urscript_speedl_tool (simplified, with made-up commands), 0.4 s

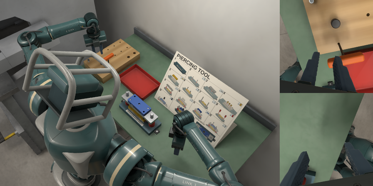R 143 1007 473, 1 100 0, -31 0 -95, 66. L -251 964 1007, 0 100 0, 96 0 29, 26. Base. Camera 1160, -2 80 60, 100 2 0

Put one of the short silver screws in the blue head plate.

right: speedl(in_tool([0.000, 0.000, 0.000, 0.00, 0.00, 0.00]), a=5)
right: rq_move(102)
left: speedl(in_tool([0.205, -0.034, 0.105, 0.00, 0.00, 0.24]), a=5)
left: rq_move(195)
set_base([0.000, 0.000, 0.000])
